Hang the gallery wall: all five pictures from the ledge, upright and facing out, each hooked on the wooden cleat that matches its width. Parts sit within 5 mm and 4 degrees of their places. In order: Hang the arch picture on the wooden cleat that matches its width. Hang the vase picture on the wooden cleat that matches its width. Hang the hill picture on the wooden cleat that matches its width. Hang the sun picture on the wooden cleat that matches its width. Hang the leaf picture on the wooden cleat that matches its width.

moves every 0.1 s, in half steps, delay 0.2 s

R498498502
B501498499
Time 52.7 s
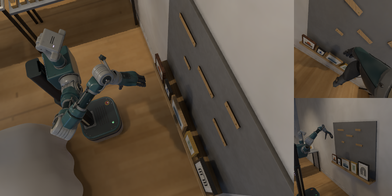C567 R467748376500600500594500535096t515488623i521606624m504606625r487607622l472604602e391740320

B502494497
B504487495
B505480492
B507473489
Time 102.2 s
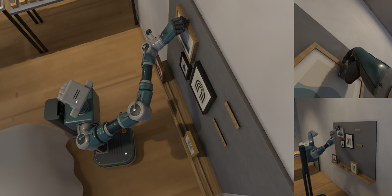C567 R537715439595509531506401510003t518533607i519557608m507545562r490543555l478542551e477753340

hold
hold
hold
R498498500
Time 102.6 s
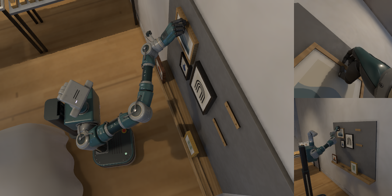C567 R537718439595509531506401510003t518533607i519557608m507545562r490543555l478542551e477753340

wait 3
Rt500506496i501494497
Rt500501500i500499500
Rt500499500i500501500
Rt500498500i500502500
R498500500t500497500i500502499
Rt500497500i500503500
Rt500493500i499509500m500499503r500498502l500499502
Rt499494501m500498507r500499503l500499503
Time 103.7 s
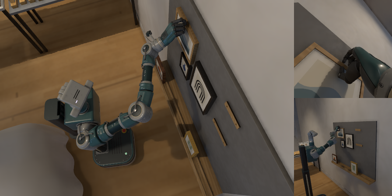C567 R537718439595509531506401509008t518529607i519560608m507545562r490543555l478542551e477753340

Rt499497499m500499509r500498507l501498506
Rt499501499r500500505l501499504
Rt500502499i499501499m500500505r500499503l500500503
Rr500500502l500500502
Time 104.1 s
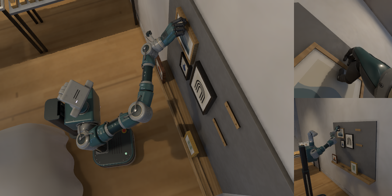C567 R537718439595509531506401510016t517524607i518568608m507543571r490541562l478540556e477753340

Rr500500502
Rr500500502l501500502
Rr500500502
R494498499
R487500495r500499501l500499501
R472502490r500499501
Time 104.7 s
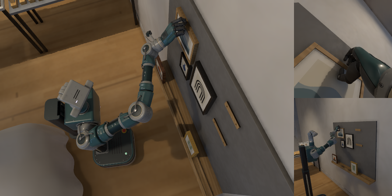C567 R537718439595509531506401510015t517526606i517568607m507543574r490541565l479540559e477753340

R451504483
R431508477e505490470
R416512473e503486468
R410516472e492468470
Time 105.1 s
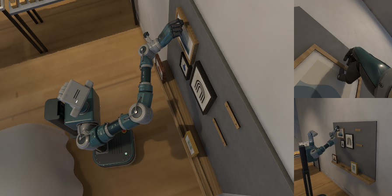C567 R530719437595509531506401509015t517526606i517568607m507543574r490540566l478539560e478752336

R414516473e487464475
R425514477e492476482
R448510484e496488491
R471506492
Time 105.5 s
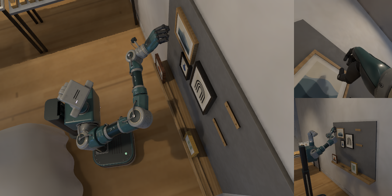C567 R513722431595508531506401509015t517526606i517568607m507543574r490540566l478539560e477746330

R486504497
hold
hold
hold
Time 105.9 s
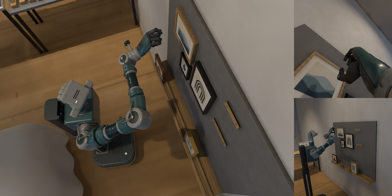C567 R507723429595509531506401509015t517526606i517568607m507543574r490540566l478539560e477745330

hold
hold
R497498503
hold
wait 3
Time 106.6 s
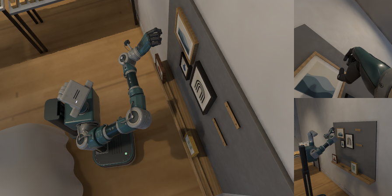C567 R507723430595509531506401510015t517526606i517568607m507543574r490540566l478539560e476745330

B498501507
B494502520
B489504538
B484505553
B480506564
B478506570
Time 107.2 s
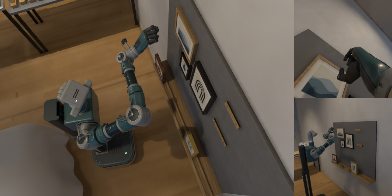C567 R499723438592509538506401510015t517526606i517568607m507543574r490540566l478539560e474745340

B479506571
R498500500 B480506566
B483505557
B487504544
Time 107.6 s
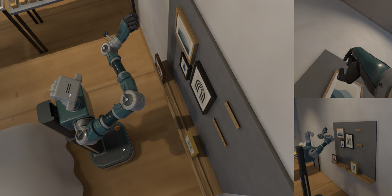C567 R469723461583509555503401511015t517526606i517568607m507543574r490540566l478539560e466745359

B492502529
hold
hold
hold
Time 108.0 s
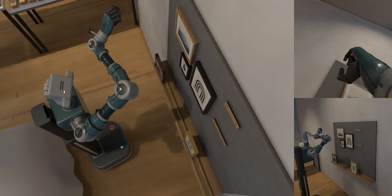C567 R451723471576509564502401511015t517526606i517568607m507543574r490540566l478539560e460746367

hold
hold
hold
hold
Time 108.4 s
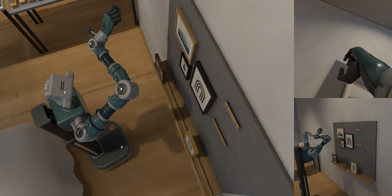C567 R452723471576509564502401511015t517526606i517568607m507543574r490540566l478539560e461745367

hold
hold
R496504499
R496518499e502520500
R496536499e502538500
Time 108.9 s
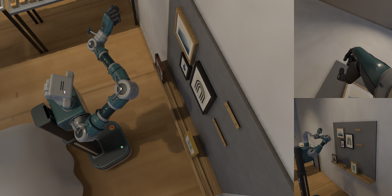C567 R452723471576509564502401511015t517526606i517568607m507543574r490540566l478539560e461746367

R498550500e502550500
R498552500e502550500
R498550500e502548500
R496544499e502546500
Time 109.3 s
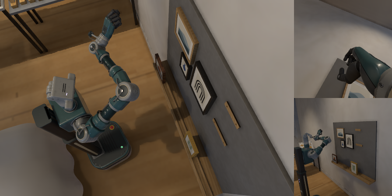C567 R452733471576509564502401511015t517526606i517568607m507543574r490540566l478539560e461754367

R496538499e500544500
R496530499e498538498
Re498522498
hold
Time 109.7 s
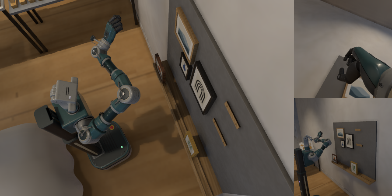C567 R452741471576509564502401511015t517526606i517568607m507543574r490540566l478539560e461763367

hold
hold
hold
R502512500
R506528499500502500500
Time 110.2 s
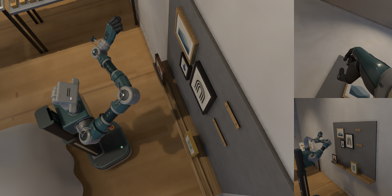C567 R452741471576509564502401511015t517526606i517568607m507543574r490540566l478539560e461764367

R516554500500506500500
R523576499500508500500e515532507
R529594498498510500500e522554511
R531600499498510498500e528574514
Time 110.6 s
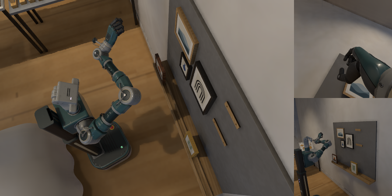C567 R454749470578509562503401511015t517526606i517568607m507543574r490540566l478539560e463769368

R533604499498510500500e526580514
R535604500498510500500e522586513
R533604499498510500500
R533604497500512498500
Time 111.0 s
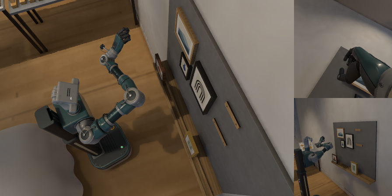C567 R462770470582509557503401512015t517526606i517568607m507543574r490540566l478539560e468784370

R533604497500512498500e511584505
R531606499498510500500e507588506
R533606499498510500500
R533604499498510500500e498588502
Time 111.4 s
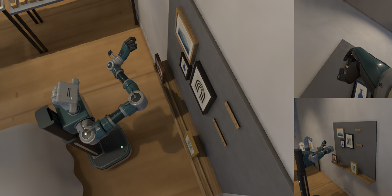C567 R469792469586509550503401512015t517526606i517568607m507543574r490540566l478539560e471801372

R533604499498510500500e495602497
R535604500498510500500e489602495
R535602498500510498500e481604492
R533604499500510498500e472610488
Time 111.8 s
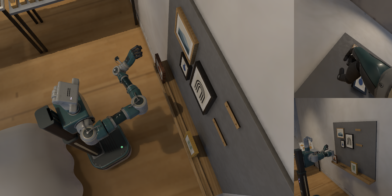C567 R477814469589509544504401513015t517526606i517568607m507543574r490540566l478539560e470821371

R533606499498510500500e464612486
R531604499498510500500e456604488
R531602497498510498500e449594491
R531596499498510498500e451566501
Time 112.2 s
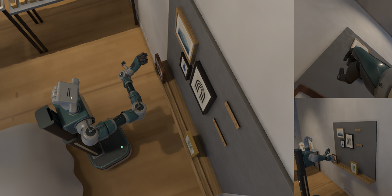C567 R484836468593509537504401514015t517526606i517568607m507543574r490540566l478539560e463843368

R525580499498508500500
R516556500500506500500
R513534499
R512520501
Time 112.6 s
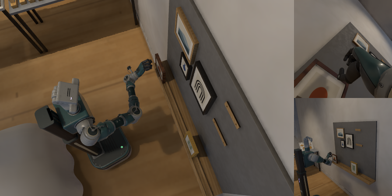C567 R490854468595509530504401514015t517526606i517568607m507543574r490540566l478539560e454853370

R514508503
R511502505
R506498501
R500498500
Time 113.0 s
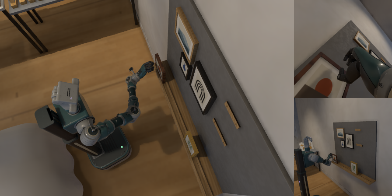C567 R494858468595509530505401514015t517526606i517568607m507543574r490540566l478539560e453853371

hold
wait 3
R500498498
hold
hold
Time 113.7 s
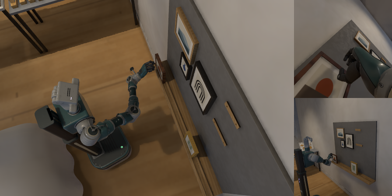C567 R494858468595509530505401514015t517526606i517568607m507543574r490540566l478539560e453853371

hold
R507500504
R517500508
R525500510
R526500512
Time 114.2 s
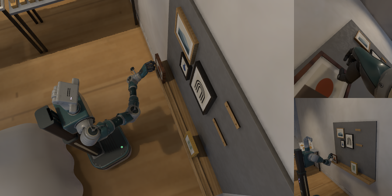C567 R496858469595509529505401514015t517526606i517568607m507543574r490540566l478539560e453853372

R525500510
R521498509
R517498506
R515498505
